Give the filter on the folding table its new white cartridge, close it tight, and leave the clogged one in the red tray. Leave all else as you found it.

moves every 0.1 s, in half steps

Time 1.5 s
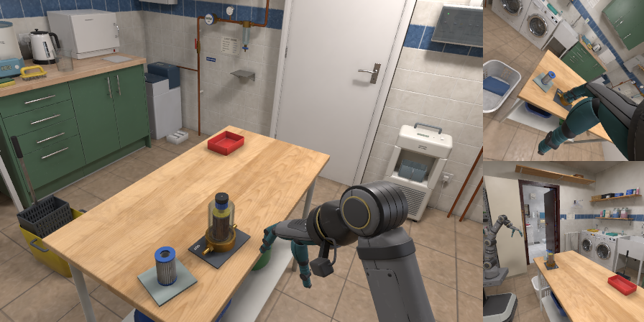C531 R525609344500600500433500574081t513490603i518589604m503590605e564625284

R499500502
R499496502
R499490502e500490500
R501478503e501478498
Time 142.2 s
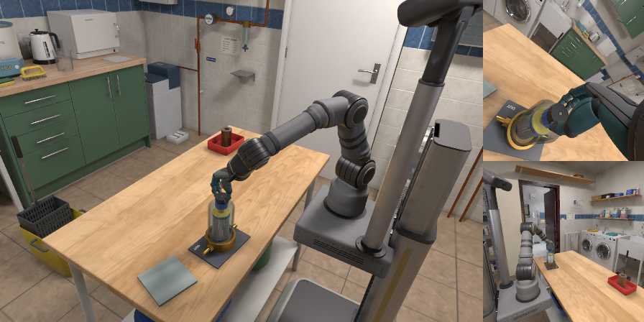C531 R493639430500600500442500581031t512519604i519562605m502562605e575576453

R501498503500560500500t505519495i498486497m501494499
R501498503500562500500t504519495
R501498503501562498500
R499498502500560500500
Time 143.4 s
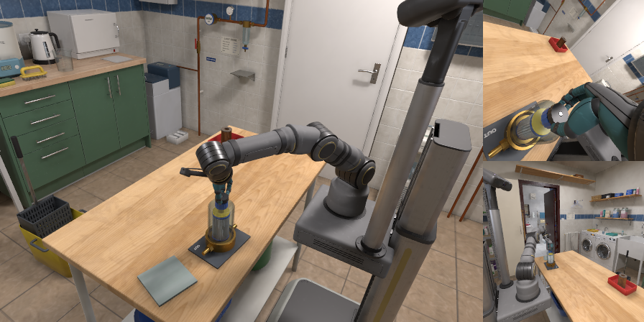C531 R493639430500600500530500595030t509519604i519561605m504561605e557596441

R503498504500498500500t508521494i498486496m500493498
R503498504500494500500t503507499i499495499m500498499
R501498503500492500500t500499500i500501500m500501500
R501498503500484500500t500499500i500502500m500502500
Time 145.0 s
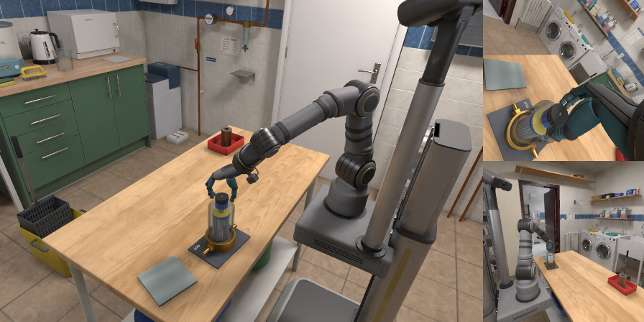C531 R493639430500600500403500526046t513510604i518568605m504569605e585570462

R501498503500500500500
R501500503t500503500i500497500m500497500
R501500503500504500500t500508500i500492500m500492500
R499500502500508500500t500506500i500494500m500494500
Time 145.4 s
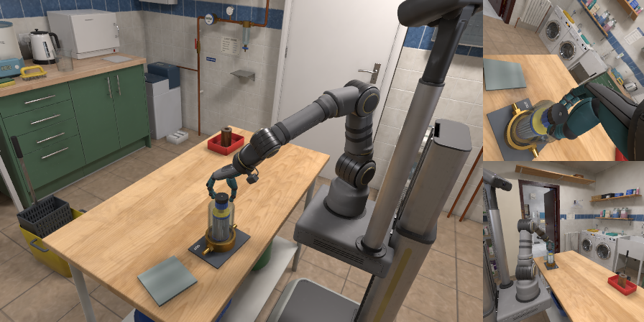C531 R493639430500600500403500526040t513513604i518565605m504566605e585570462

R499498502500510500500t500508499i500496499m500498499
R499498502500510500500t501515497i500491498m500497499
R501498503500510500500t502524493i499485496m500493498
R501498503500514500500t503524493i499484496
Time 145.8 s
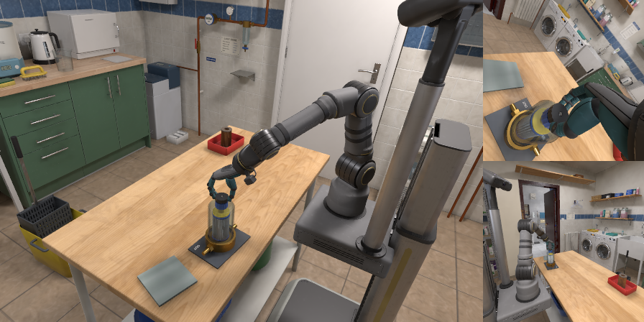C531 R493639430500600500406500533031t511518604i518562605m504562605e585571462

R499498502500528500500t504525493i499482496m500491498
R498498504500546500500m500490498
R500498504500558500500t506525492
R500500504500558500500t508526492m500491498
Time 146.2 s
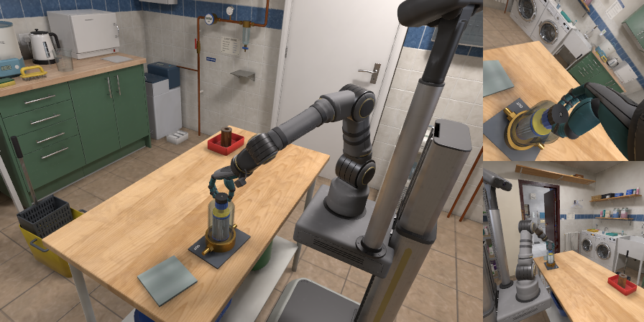C531 R493639430500600500415500553030t507518604i519561605m504562605e581572458

R502500505500548500500
R501498503500490500500t511526492
hold
Rt514526492m500491497
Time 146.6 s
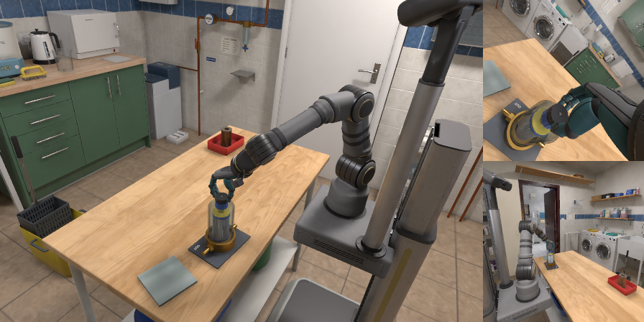C531 R493639430500600500418500557030t509518604i519561605m503561605e581573457

hold
hold
R499498502500504500500
R499498502500510500500
R499498502500524500500
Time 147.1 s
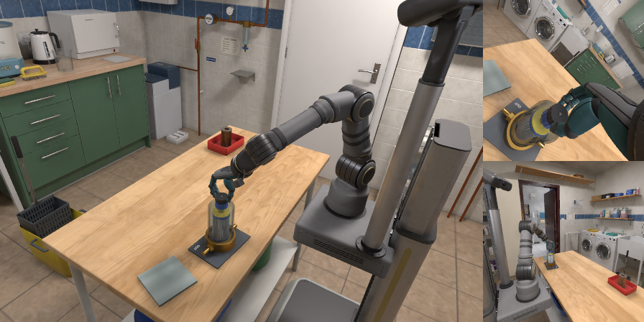C531 R493639430500600501419500558030t510518604i519561605m503561605e581573457

R499500502500534500500
R501500503500528500500t512527491i497483495m500492498
hold
hold
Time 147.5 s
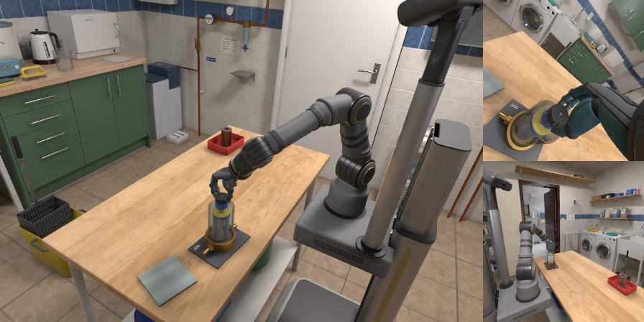C531 R493639430500600501428499569030t508518604i519561605m503561605e578574455

Rt515527491
hold
Rt512521494i498486496m501494498
R501498503498500499500t504507499i499495499m500498499
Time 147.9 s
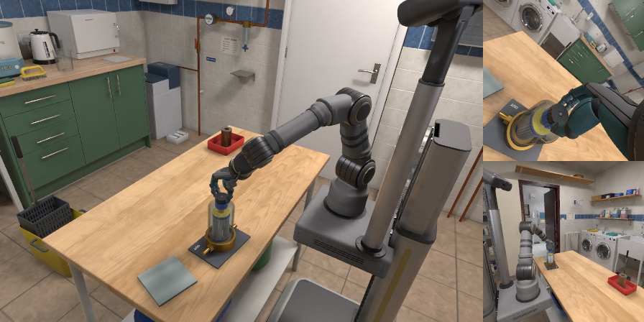C531 R493639430500600501428499569031t509518604i519561605m503561605e578574455

R501498503498496499500t499500500i500501500m500501500
R501498503500492500500t499499500i500501500m500501500
R501500503500490500500t500498500i500502500m500502500
R499500502500490500500t500498500i500502500m500503500
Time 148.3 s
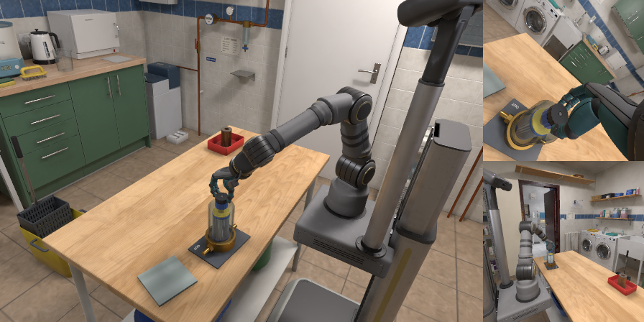C531 R493639430500600500425500566035t508516604i519563605m503563605e579574456

R499498502500490500500t501493500i500505500m500506500
R499494502500484500500t503490500i499510500m500510500
R501488503500478500500t504486500i499514500m500514500
R501476503500474500500t503487500i499512500m500513500
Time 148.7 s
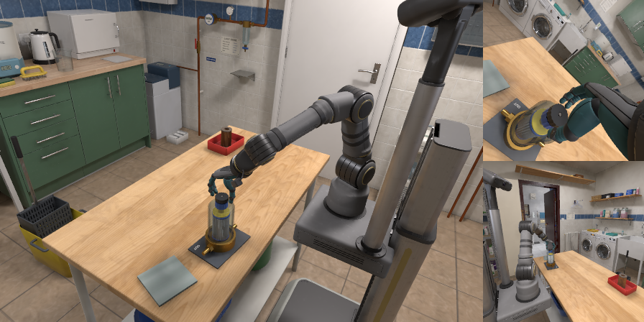C531 R493638430500600500419500558054t510507604i518573606m503573605e581573457

R501464503500472500500t502491500m500507500
R505448504498470499500
R512434508498470499500
R529420514500470500500
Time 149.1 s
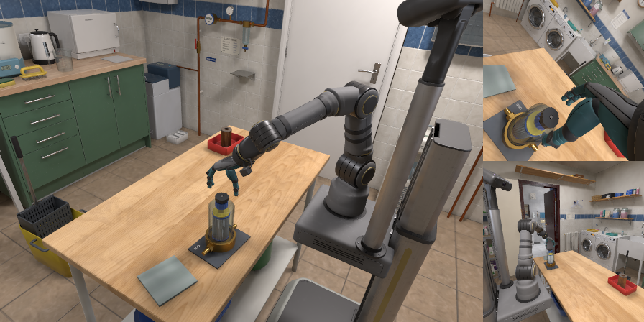C531 R494630430500600500409500542070t512498604i518580606m503580605e585571462

R546414520500472500500
R565422527500472500500
R576438532500472500500
R576462532500470500500
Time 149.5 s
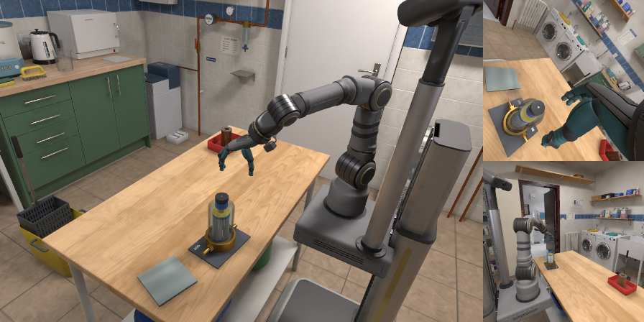C531 R504616434500600500403499525070t512498604i518580606m503580605e598568470

R567482527500472500500
R544500519499476497500
R525510512499482497500
hold
